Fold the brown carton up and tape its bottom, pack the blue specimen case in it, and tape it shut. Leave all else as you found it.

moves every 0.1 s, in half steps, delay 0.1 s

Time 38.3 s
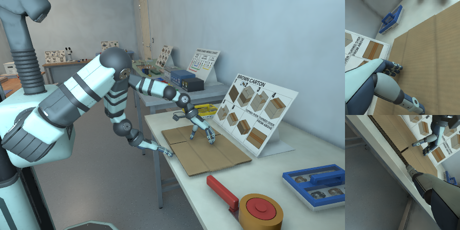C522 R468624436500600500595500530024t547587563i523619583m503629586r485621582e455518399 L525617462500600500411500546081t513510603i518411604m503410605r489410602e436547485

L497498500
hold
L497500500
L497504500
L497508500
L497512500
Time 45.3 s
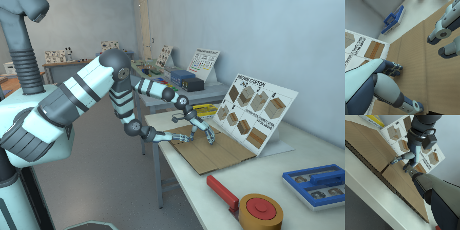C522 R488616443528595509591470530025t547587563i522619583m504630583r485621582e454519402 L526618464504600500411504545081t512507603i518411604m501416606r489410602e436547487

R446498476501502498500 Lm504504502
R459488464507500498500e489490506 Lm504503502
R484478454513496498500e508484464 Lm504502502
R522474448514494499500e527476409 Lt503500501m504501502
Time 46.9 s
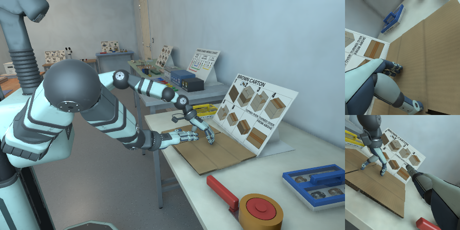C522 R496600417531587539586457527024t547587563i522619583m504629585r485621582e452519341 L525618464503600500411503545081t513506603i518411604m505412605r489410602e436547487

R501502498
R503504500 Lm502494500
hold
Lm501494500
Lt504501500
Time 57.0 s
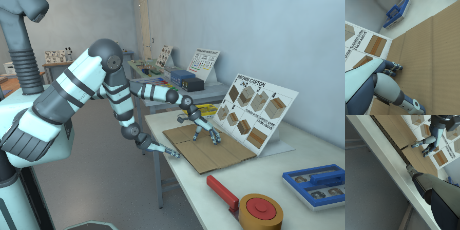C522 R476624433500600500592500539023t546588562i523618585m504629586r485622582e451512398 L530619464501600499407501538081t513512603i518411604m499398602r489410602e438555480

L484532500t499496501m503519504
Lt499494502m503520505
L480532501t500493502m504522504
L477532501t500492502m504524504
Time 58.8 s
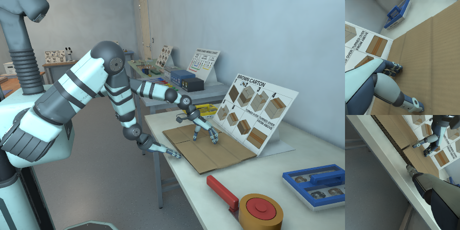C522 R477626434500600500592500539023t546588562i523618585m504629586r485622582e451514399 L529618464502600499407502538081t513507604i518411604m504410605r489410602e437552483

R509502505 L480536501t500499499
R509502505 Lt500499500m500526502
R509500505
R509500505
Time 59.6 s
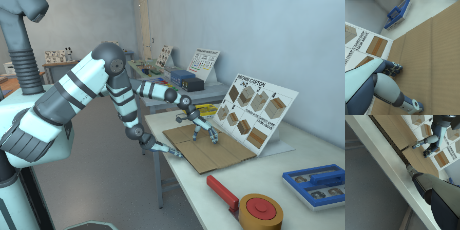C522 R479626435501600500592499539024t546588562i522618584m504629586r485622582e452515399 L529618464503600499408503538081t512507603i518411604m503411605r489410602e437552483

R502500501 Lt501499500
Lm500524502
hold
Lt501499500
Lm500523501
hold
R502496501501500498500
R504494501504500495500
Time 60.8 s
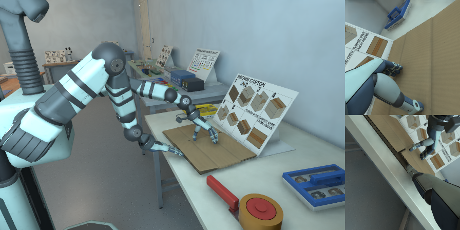C522 R481625436509600504592490539022t546588562i522618584m504626589r485621583e451515401 L529618464503600499408503538081t513507603i518411604m503412606r489410602e437551483

R512500505509500478500m499505495r500502497
R510498506506500487500m499506494 Lm500521501
Rm499506493r500501498 Lm500521502
Lm500520502
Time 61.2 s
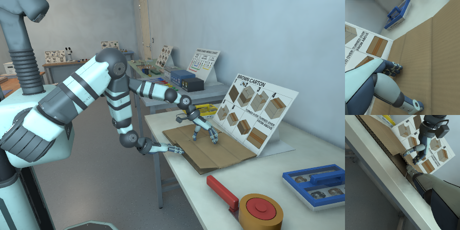C522 R482625436523597510589475538022t546588562i522618584m504625590r485620584e450519408 L529618464503600499408503538081t513506603i518411604m504411605r489410602e437551483

Rr500502497
Rm499508491r500502497
Rm500508490
Rm500509490
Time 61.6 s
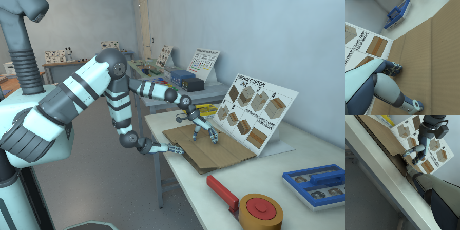C522 R482625437523597511589475538022t546588562i522618584m503626589r485620585e450519408 L529618464502600499408503538081t513506603i518411604m503411605r489410602e437552483

Rm500508490
Rr500502497 Lm501519502
Rm500507491
Rm500507490
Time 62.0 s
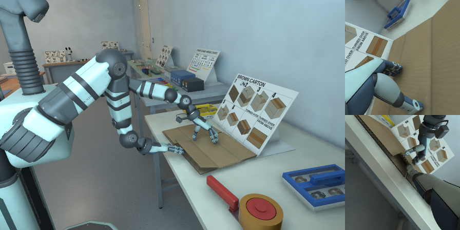C522 R482625437523597511589475538023t546588562i522618584m504628587r486619585e450519408 L529618464502600499408502538081t513506603i518411604m503411605r489410602e437552483

Lm500519502
Rm500505493
Rm500505492
R502496501500500497500m500503495
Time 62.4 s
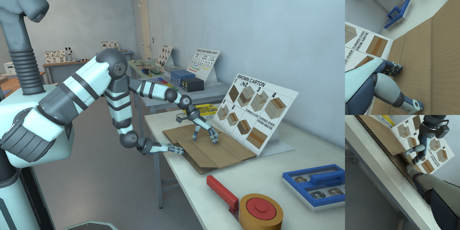C522 R483626437523597511589475538024t546588562i522618584m504629586r486619585e450519408 L529618464502600499408502538081t513506603i518411604m503411605r489410602e437551483

Lm500518502
R502498501m500506490
hold
Rm500507488 L482536503
Rm500507488
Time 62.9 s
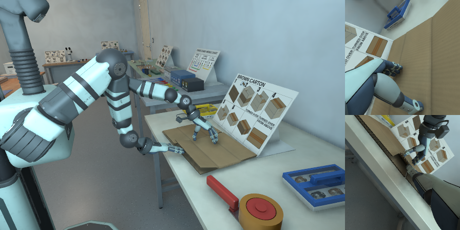C522 R483625437523597511589475538023t546588562i522618584m504628587r486619585e450519408 L529618464502600499408502538081t513506603i518411604m503411605r489410602e437551483

Rm500507488
Rm499506488 Lm500517501
Rm499504492
Rm499505490 Lm500517502
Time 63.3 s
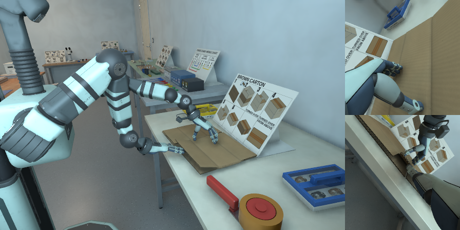C522 R483625437523597510589475538024t546588562i522619584m504629585r486619585e450519408 L529618464502600499408502538081t513506603i518411604m503411605r489410602e437552483

Rm499506489 Lm500517502
Rm499507489
Rm499506491
hold
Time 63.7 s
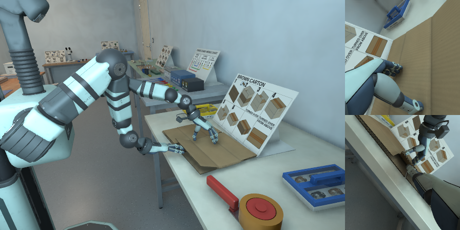C522 R483625437523597510589474538023t546588562i522619584m504628582r486619585e450519408 L529618464502600499408502538081t513506603i518411604m503411605r489410602e437552482

Ri500500499m500506493 Lm500516502
Rm500506494
Lm500516503
Ri500500499
Ri500504496m499505495
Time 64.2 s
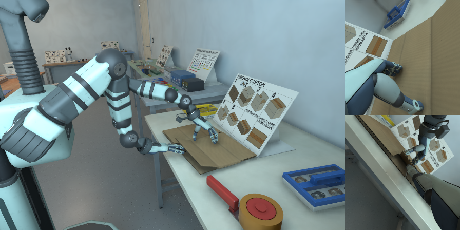C522 R483625437523597510589474538023t546588562i522617586m504630582r486620585e450519408 L529618464502600499408502538081t513506603i518411604m503411605r489410602e437552482

hold
hold
hold
Ri500500499
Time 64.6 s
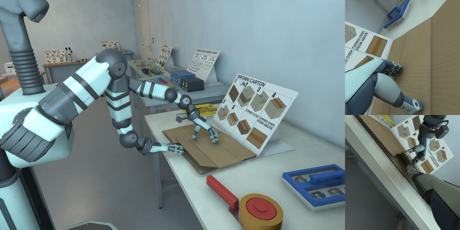C522 R483625437524597511589474538025t546588562i522620583m504630583r486620585e450519408 L529618464502600499408502538081t513506603i518411604m503410605r489410602e437552483

Rm500504495
Rm500504496
Ri500500499
Ri500500499m500503497
Ri501503496
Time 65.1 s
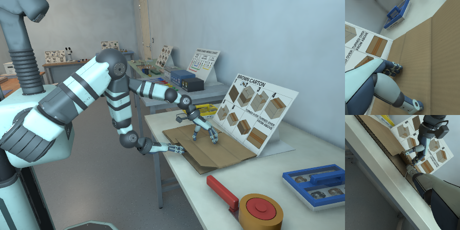C522 R483625437524597511589474538024t546588562i522617585m504631584r486620585e450519408 L529618464502600499408502538081t513506603i518411604m504411605r489410602e437552483

hold
Rm500503496
hold
Lm500516502
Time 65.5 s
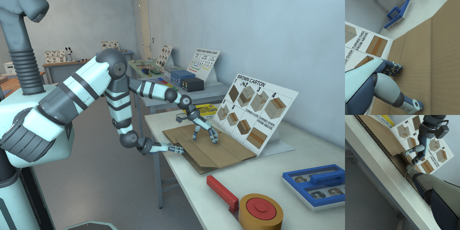C522 R483625437523597511589474538024t546588562i522618585m504630585r486620584e450519408 L529618464502600499408502538081t513506603i518411604m504411605r489410602e437551483

hold
Rm500504494
Lt501500500
Lm499515503
Rm499504495
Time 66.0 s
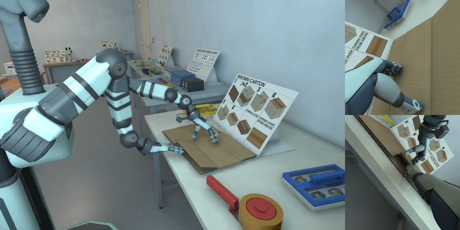C522 R483625437523597510589474538023t546588562i522618585m504628587r486620584e450519408 L529618464502600499408502538081t513506603i518411604m504411605r489410602e437551483

Rm499505493
hold
Rm500505493
Rm500505493 Lm500515502
Rm500505492 Lm500514502
Rm500505492
Rm500505492
Rm500505491
Rm500505491
Rm500505491r500502497
Rm500505490 L482538503
Rm500506489
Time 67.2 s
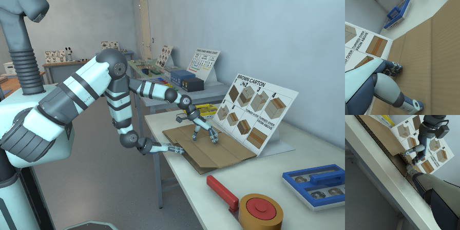C522 R483625437523597510589475538023t546588562i522618584m504628587r486620584e450519408 L529618464502600499408502538081t513506603i518411604m503411605r489410602e437551483

Rm500507487 L483540501
Rm500508486 L483542501
Rm500506491
Rm500505493 Lm499513503
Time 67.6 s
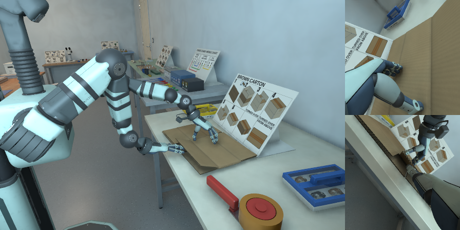C522 R483625437523597510589474538024t546588562i522618584m504630582r486620584e450519408 L529618464502600499408502538081t513506603i518411604m503411605r489410602e437552483

Rm500504495
Rm500504496
Ri500502497
Rm500504496
Rm500504496
Rm500504496
Rm500503497
R504500501
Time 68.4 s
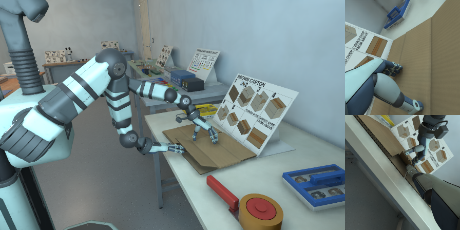C522 R483625437524597511589474538024t546588562i522618584m504630583r486620584e450519408 L529618464502600499408502538081t513506603i518411604m503411605r489410602e437552483

R506502502501500496500
R509504505502500494500m500503496e506514505
R510506506502500494500m499505494e514518499
R512506505502500494500m500505494e517520496
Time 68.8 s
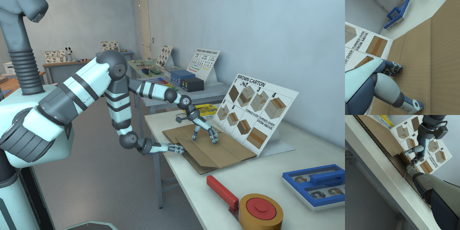C522 R483626437526596511588472538024t546588562i522618584m504629585r486620584e451521409 L529618464502600499408502538081t513506603i518411604m503410605r489410602e437552483

R512504505502500494500m500505495e514518496
R510504506502500494500m500503496e510516501
R512504505m500502498
R512504505501500498500
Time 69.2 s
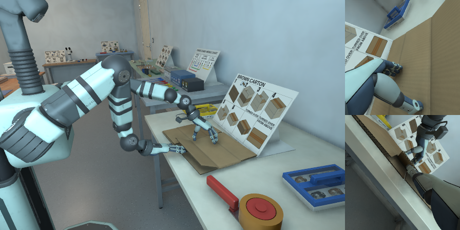C522 R485627438530594513587467537024t546588562i522618584m504630584r486620584e453524409 L529618464502600499408502538081t513506603i518411604m503410605r489410602e437552483

R512502505501500498500 Lm500513504
R509502505501500496500m500504495
R509502505m500504495
R509502505
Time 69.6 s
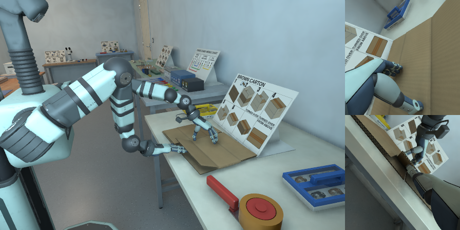C522 R487627438532594514586465537023t546588562i522618584m503629587r486620584e454526409 L529618464503600499408503538081t513506603i518411604m503411606r489410602e437552483

hold
R506500502501500498500m501505494
R504500501m501505493 Lm500512502
hold
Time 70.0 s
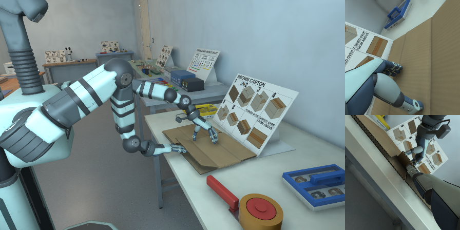C522 R488628439533593514586464536023t546588562i522618584m503628587r486620584e454526409 L529618464503600499408503538081t513506603i518411604m504411606r489410602e437552483

Lm499512502
hold
hold
hold
Rm500506491
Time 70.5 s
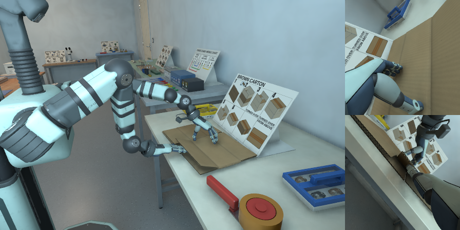C522 R488628439533593514586464536023t546588562i522618584m504627588r486620584e455527409 L529618464503600499408503538081t513506603i518411604m503411605r489410602e437552483

Rm500506491
Rm500506490 Lm499511502
Rm500506490
Rm500506490
Rm500506489
Rm500507488
Rm500507487
